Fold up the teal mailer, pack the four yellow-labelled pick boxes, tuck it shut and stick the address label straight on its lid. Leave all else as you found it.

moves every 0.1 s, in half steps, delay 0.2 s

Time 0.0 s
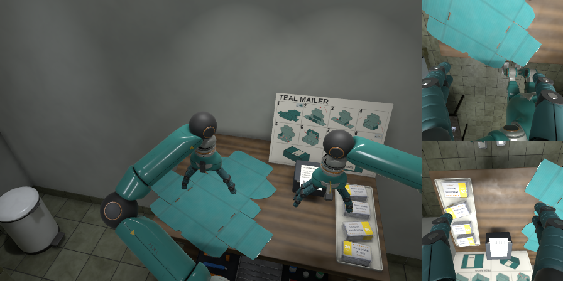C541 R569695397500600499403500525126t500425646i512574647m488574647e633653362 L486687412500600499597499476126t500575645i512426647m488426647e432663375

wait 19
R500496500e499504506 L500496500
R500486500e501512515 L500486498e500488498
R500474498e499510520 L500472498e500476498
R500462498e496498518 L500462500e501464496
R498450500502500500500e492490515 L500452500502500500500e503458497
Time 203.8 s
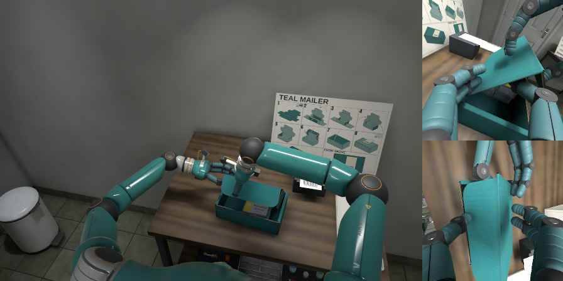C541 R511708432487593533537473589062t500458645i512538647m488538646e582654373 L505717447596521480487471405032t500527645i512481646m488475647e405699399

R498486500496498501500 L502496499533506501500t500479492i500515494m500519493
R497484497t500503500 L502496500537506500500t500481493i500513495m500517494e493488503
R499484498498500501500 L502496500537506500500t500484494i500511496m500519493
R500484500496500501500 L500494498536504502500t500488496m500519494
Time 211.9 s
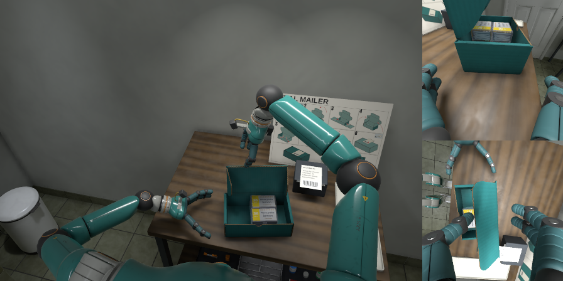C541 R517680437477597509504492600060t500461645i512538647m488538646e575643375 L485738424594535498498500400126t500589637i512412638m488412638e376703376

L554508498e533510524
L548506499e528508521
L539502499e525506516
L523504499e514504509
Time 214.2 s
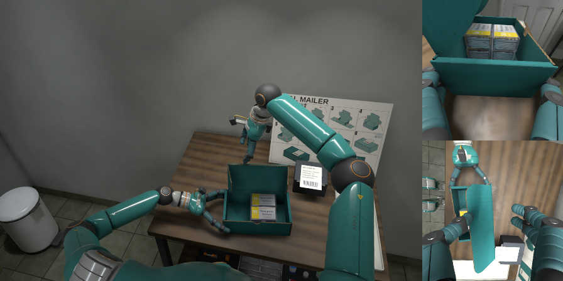C541 R517680443477597513511489599060t500461645i512538647m488538646e572643376 L500740428593534491490500400126t500580642i512420643m488424645e389707385

R501500533504512499500 L493500529500510500500t500494503i500505503m500506503
R503500533504512499500 L493500529500512500500
R503500533506512499500 L493500531500512500500
R503502530506512499500 L493500529500512500500
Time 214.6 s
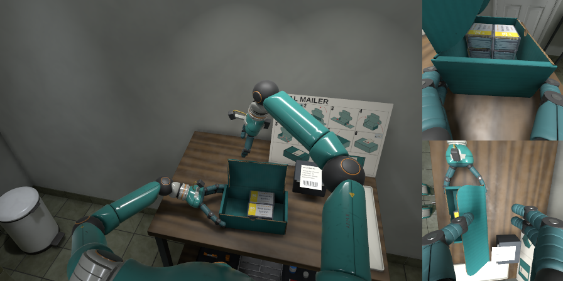C541 R517680450479596518520486597060t500461645i512538647m488538646e567643377 L498740434592534483482500402126t500579643i512421644m488424645e395707389

R502500519 L496500518t500492504i500505502m500507503
hold
Lt500490504i500505502m500508503
hold
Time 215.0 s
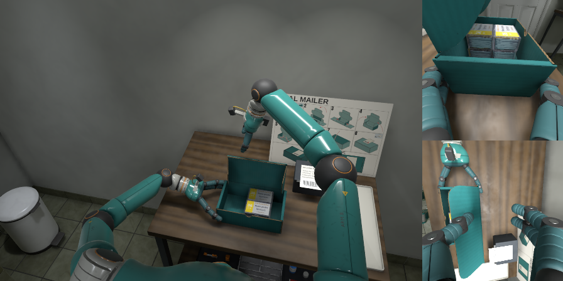C541 R517680456481596522526483595060t500461645i512538647m488538646e563642378 L497740439591534476475500403126t500580643i512422644m488425646e401706393

Lt500488505i500506503m500510504
hold
R499506494
R498514481500502500500
R498520473 Lm500511503
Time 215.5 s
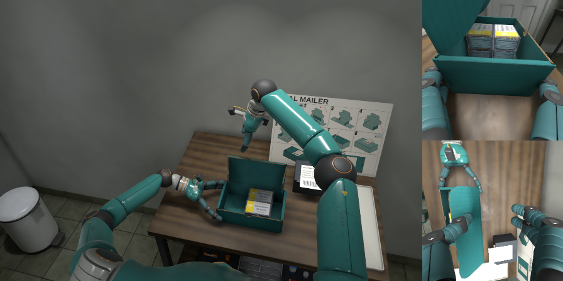C541 R517680456481596523526483595060t500461645i512538647m488538646e563642378 L497740439591534476475500403126t500578643i512422644m488425646e401706393

R495522468e535506492
R492522463498500501500
R491524461496500501500
R491526461
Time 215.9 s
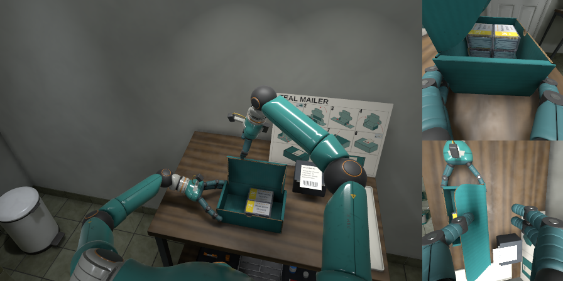C541 R517684450481595523527482595060t500461645i512538647m488538646e569644377 L497740439591534476475500403126t500578643i512422644m488426646e401706393

R488528462498500501500t500500501
R490530463496500501500
R490530465
R489532467t500499500
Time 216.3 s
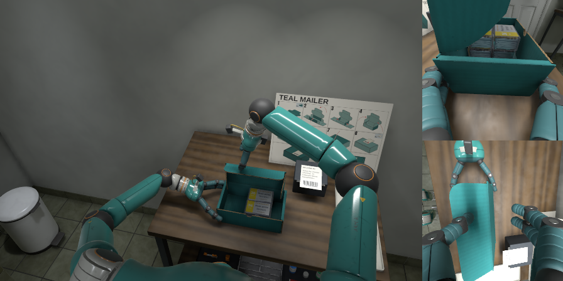C541 R514690441481596521527485595059t500461645i512538647m488538646e577648375 L497740439591534476475500403126t500578643i512422644m488426646e401706393

R489534467
R491536467502498500500
R491538469e521510490 Lt500489504i500506502m500511504
R492538472502500499500e516510493
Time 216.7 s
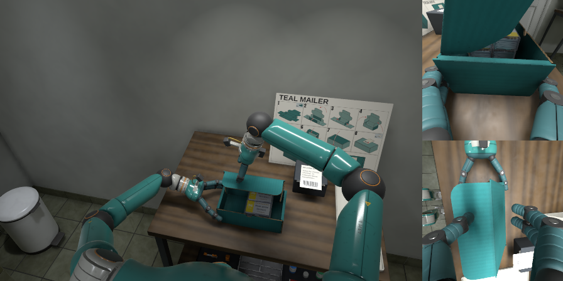C541 R512696434481596520527486595059t500461646i512538647m488538646e580650374 L497740439591534476475500403126t500579643i512422644m488426646e401706393

R492540473504500499500t500499500e513516495
R493542476504500499500 L500500502
R496538483504500499500t500499500
R498536491507500497500
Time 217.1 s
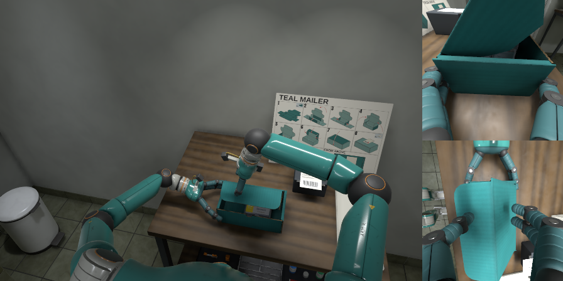C541 R510705427481596522526483595060t500461645i512538647m488538646e584654372 L497740439591534476475500403126t500578643i512422644m488426646e401706393

R500532500509500498500 Lt500490504i500504502m500512504
R502526509511500496500t500505500i500495500m500495500
R506518520515500495500t500505500
R506510520515500495500t500501500i500495500m500495500
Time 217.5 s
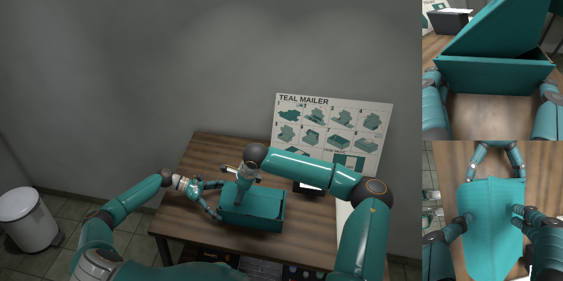C541 R510712425482595527526478594061t500459645i512538647m488538646e585658372 L497740439591534477475500403126t500578643i512422644m488426646e401706393

Rt500502500i500499500m500499500
R503502507t500506499i500498499m500498499
hold
Rm500499500 Lt500491504m500514505
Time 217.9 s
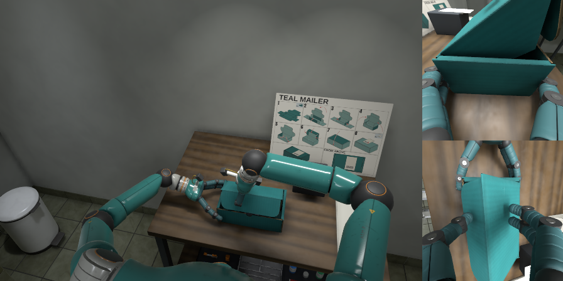C541 R511714428484593534525470592057t500459645i512533647m488533647e585658371 L497740439591534477475500403126t500578644i512422644m488426646e401706393

Rt500505500
hold
hold
hold
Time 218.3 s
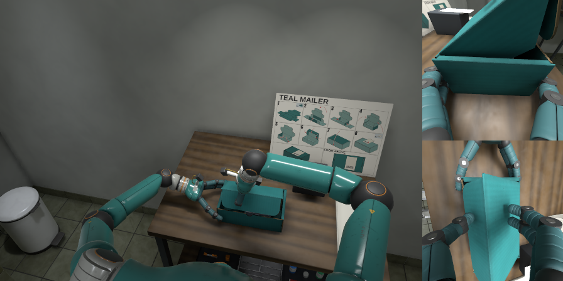C541 R511714428484593534525470592052t500462645i512532646m488532646e585658371 L497740439591534477476500403126t500578644i512422644m488425646e401706393

R503502507504500499500
R504504511506498499500
R503506513506498499500
R504506511
